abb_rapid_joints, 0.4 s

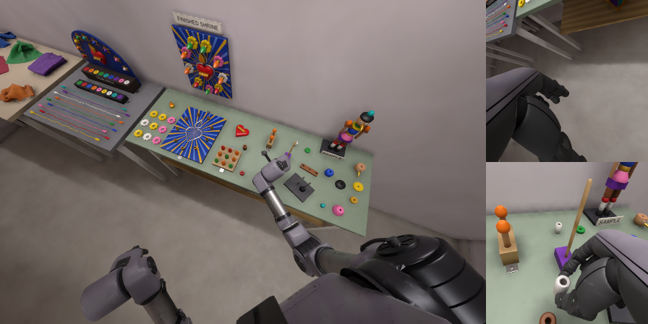R joints -3 -5 93 -41 -74 105, 443 -341 100, 37 4 -93, -4 -100 -6, 4, tips 14 33 124, 22 61 125, 5 44 66, -12 41 58, -27 38 53. L joints -15 3 139 -10 -108 -12, 276 329 225, -34 28 -90, -93 1 36, 96, tips 15 12 123, 26 -105 124, 5 -106 125, -16 -106 122, -40 -102 103. Torso joints 577. Base. Head -28 66. Camera 213 -28 887, 36 -19 -91, -47 -88 0
T_ROB_R: MoveAbsJ [-3.0,-4.7,93.0,-40.8,-74.2,105.2], vmax, fine, tool0;
T_ROB_R: g_MoveTo 4.2;
T_ROB_R: Set_thumb [13.9,33.1,123.5];
T_ROB_R: Set_index [21.7,60.9,124.9];
T_ROB_R: Set_middle [5.0,43.7,65.8];
T_ROB_R: Set_ring [-11.5,40.6,57.7];
T_ROB_R: Set_little [-27.3,38.2,53.4];
T_ROB_L: MoveAbsJ [-14.7,3.0,139.5,-10.1,-107.8,-11.9], vmax, fine, tool0;
T_ROB_L: g_MoveTo 96.0;
T_ROB_L: Set_thumb [15.0,12.0,123.1];
T_ROB_L: Set_index [25.9,-105.5,124.4];
T_ROB_L: Set_middle [5.0,-106.2,125.3];
T_ROB_L: Set_ring [-16.1,-106.3,121.7];
T_ROB_L: Set_little [-39.7,-102.0,103.2];
Set_torso [576.6];
Set_base [0.0,0.0,0.0];
Set_head [-27.9,65.9];

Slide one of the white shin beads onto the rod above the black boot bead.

T_ROB_R: MoveAbsJ [-14.9,-7.8,114.7,-42.3,-80.7,97.8], vmax, fine, tool0;
T_ROB_R: g_MoveTo 0.0;
T_ROB_R: Set_thumb [17.3,45.3,119.6];
T_ROB_R: Set_index [20.8,49.2,121.0];
T_ROB_R: Set_middle [5.0,44.2,63.4];
T_ROB_R: Set_ring [-11.4,41.0,56.9];
T_ROB_R: Set_little [-27.3,39.5,51.1];
T_ROB_L: MoveAbsJ [-14.7,3.1,139.5,-10.1,-107.7,-11.9], vmax, fine, tool0;
Set_base [0.2,0.1,0.0];
